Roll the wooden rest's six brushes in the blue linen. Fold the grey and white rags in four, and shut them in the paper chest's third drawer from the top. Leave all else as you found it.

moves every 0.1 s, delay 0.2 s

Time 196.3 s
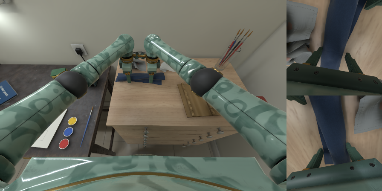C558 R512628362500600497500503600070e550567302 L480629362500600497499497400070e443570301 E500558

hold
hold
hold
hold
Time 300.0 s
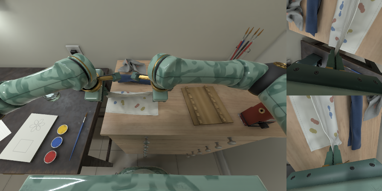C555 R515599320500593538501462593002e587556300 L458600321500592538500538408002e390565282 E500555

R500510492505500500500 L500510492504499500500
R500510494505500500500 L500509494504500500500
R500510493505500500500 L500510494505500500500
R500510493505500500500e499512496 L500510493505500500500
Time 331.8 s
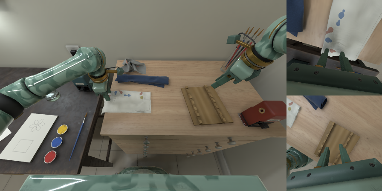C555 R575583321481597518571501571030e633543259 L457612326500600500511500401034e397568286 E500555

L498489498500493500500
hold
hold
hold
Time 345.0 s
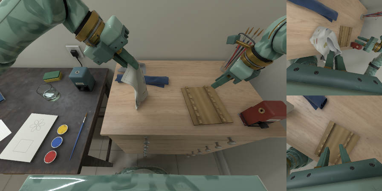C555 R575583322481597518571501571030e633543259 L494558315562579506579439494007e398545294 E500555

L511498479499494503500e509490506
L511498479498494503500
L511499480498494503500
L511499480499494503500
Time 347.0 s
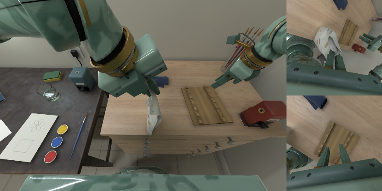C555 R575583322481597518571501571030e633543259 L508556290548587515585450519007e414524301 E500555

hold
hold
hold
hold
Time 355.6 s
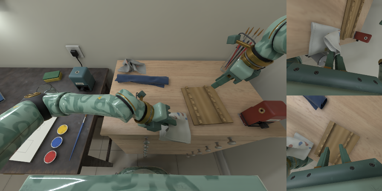C555 R575583321481597518571501571030e633543259 L529601285578563500563422500007e416577291 E500555

L492507499500500496500
L493507499500500496500
L495505499
hold
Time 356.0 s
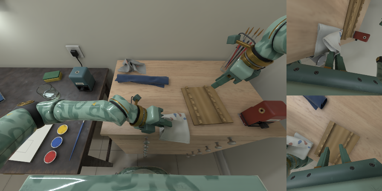C555 R575583321481597518571501571030e633543259 L526604285582558500558418500007e410581286 E500555

hold
hold
hold
hold
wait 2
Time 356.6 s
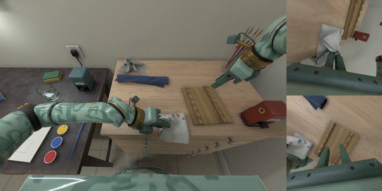C555 R575583321481597518571501571030e633543259 L525605285583557500557417500007e408582284 E500555

hold
hold
hold
L500503499
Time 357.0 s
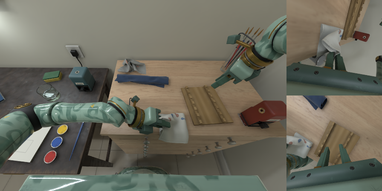C555 R575583321481597518571501571030e633543259 L525605285582557500557418500007e408582284 E500555

L499506498
L498507497
L498507497500500501500
L498508497
L499507498500500501500
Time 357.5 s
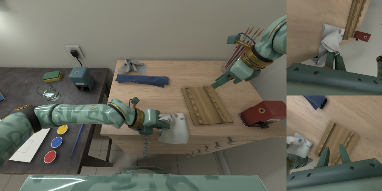C555 R575583321481597518571501571030e633543259 L525607284583557500557417500007e408583283 E500555

L500506500500500502500
L502504502500500503500
L503503504500500503500
L503502504500500503500
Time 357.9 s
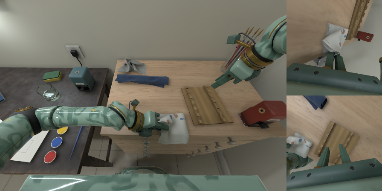C555 R575583321481597518571501571030e633543259 L524610284581558500558419500007e408584282 E500555

L502503503500500503500
L502503503500500504500
L502503503500500503500
L502502503500500503500
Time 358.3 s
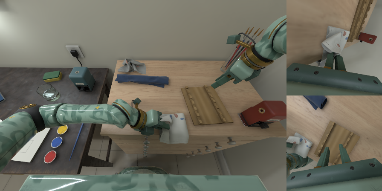C555 R575583321481597518571501571030e633543259 L526612285579562500562421500007e410584284 E500555

L502502502500500502500
L501502502500500502500
L501502503500500502500
L501502503500500503500
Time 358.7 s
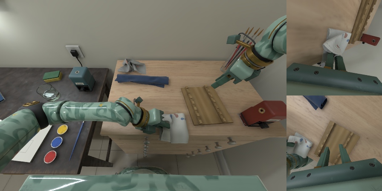C555 R575583321481597518571501571030e633543259 L527613287576565500565424500007e413583286 E500555

hold
hold
hold
L499501500
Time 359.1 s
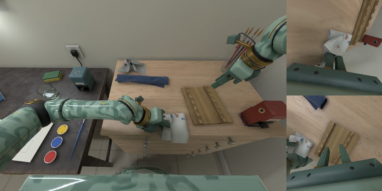C555 R575583321481597518571501571030e633543259 L527613288574567499567426500007e414582288 E500555

L497501500
L496501500
L496500500
L496500500
L496500500
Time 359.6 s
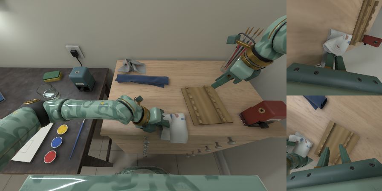C555 R574583321481597518571501571030e633543259 L526613288574567499567426500007e413581287 E500555

L496500500
L496499500
hold
L499500500
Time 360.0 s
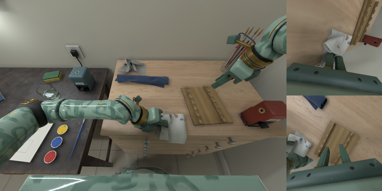C555 R575583321481597518571501571030e633543259 L525613288574567499567426500007e412581287 E500555

hold
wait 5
L499498500
L500496500
L500496500
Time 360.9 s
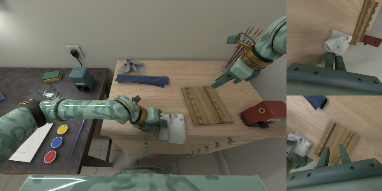C555 R575583321481597518571501571030e633543259 L524613288574567499567426500007e411581287 E500555

L501497499500500500504
L501498499
L502498499500500500506
L501498500
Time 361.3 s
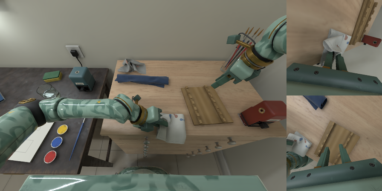C555 R575583321481597518571501571030e633543259 L524612288574567499567426500011e411580287 E500555

L500498500
L497498500
L495498499
L493498499
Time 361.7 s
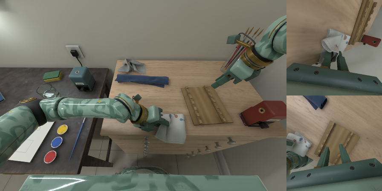C555 R575583321481597518571501571030e633543259 L524611288574567499567426500017e412580288 E500555

L492499499
L492499500
L493498500
L493498500
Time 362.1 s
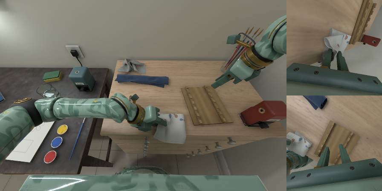C555 R575583321481597518571501571030e633543259 L521611288574567500567426500017e409579287 E500555

L492498499
L492497499
L491496499
L491495500
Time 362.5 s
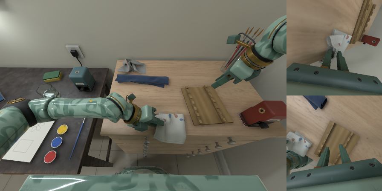C555 R575583321481597518571501571030e633543259 L518610288574567500567426500017e406578286 E500555

L491495500
L491495500
L491494500500500500504
L488491501
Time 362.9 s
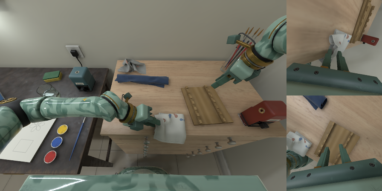C555 R575583321481597518571501571030e633543259 L514608288574567500567426500017e402576285 E500555

L485488503500500500507
L484486503
L485486504500500500504
L485486503
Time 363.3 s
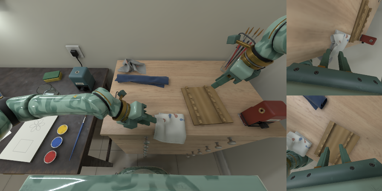C555 R575583321481597518571501571030e633543259 L509604289574567500567426500026e397572284 E500555

L485486503
L490491502
hold
hold
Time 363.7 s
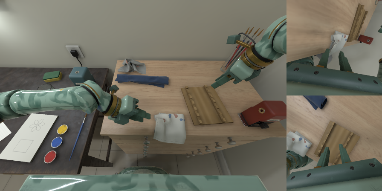C555 R575583321481597518571501571030e633543259 L503599291574567500567426500030e391566282 E500555

hold
R488500508501504500500 L494497503506504499503
R476501516501507500500 L488493506512508498500
R470501521501508500500 L484491508514509497500
R471501521501508500500 L484491509514509497500
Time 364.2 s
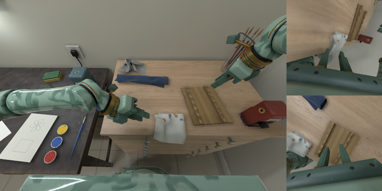C555 R573583323482596519572500569030e632544261 L502598291574567500567426497030e389565282 E500555

R471501520501509500500 L485491508514510497500
R471501520501509500500 L486491508514510498503
R471501520501508501500 L485491508514509498500
R471501520502508501500 L485491508514509497500
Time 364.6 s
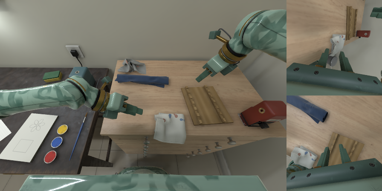C555 R561584331484596522580500560030e624545274 L495594295577563503562426472033e383562276 E500555

R472501519502509500500 L485491507514510497500
R471501519501509500500 L485491508514510497503
R471501520501508501500 L485491508514509498500
R471501520502508501503 L485491507514509498500
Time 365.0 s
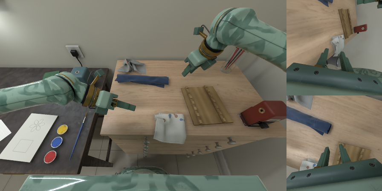C555 R549585340487596525587499549030e614546285 L489591298580560505554432450036e377559270 E500555

R472501519502508500500 L486491507515509497500
R472502519501508500500 L485491508515510497503
R473506519501508501500 L486492509514510498500
R474511518502508501500 L487493510513509498500
